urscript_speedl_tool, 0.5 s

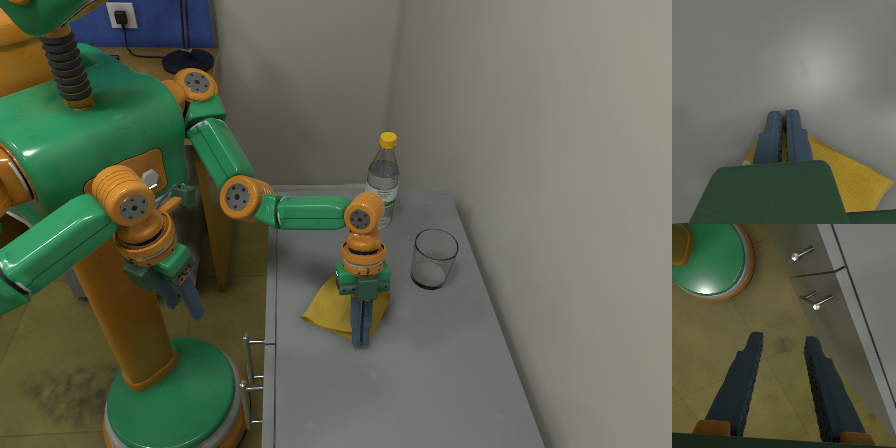R -192 596 439, 11 99 8, 89 -6 -45, 36. L 75 718 474, 4 94 -34, -99 -2 -16, 4. Camera 738, 3 69 72, 100 -5 0

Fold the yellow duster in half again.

speedl(in_tool([0.000, 0.000, 0.000, 0.00, 0.00, 0.00]), a=5) # right
rq_move(140) # right
speedl(in_tool([0.025, 0.001, -0.035, 0.00, 0.00, 0.00]), a=5) # left
rq_move(167) # left
